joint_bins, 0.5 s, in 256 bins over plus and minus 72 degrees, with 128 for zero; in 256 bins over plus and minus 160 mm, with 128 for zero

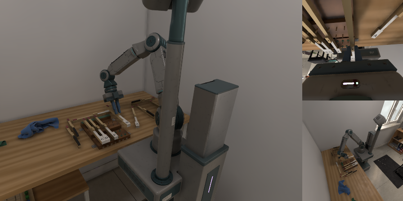R joints 27 36 47 110 -15 75 29, 412 77 115, -51 0 -86, 1 -100 0, 11. Torso joints 450. Base. Camera -475 560 649, 70 -58 -41, -62 -78 5

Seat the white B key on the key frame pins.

126 129 128 130 128 124 130 0 128 128 128 128
